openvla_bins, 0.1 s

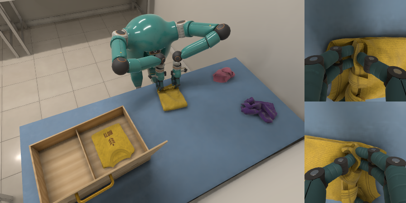R 56 -95 1282, 3 77 64, -33 -60 73, 0, tips 0 -7 143, 12 8 145, -12 9 145. L 175 -117 1306, 3 77 63, 31 60 -74, 1, tips 0 10 143, 12 -9 145, -12 -8 145. Base. Camera 1030, 5 -57 -82

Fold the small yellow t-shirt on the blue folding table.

128 127 128 130 128 128 0 128 127 129 128 128 128 128 129 129 128 127 129 130 128 128 0 128 129 129 128 128 128 128 128 128 128 128 128
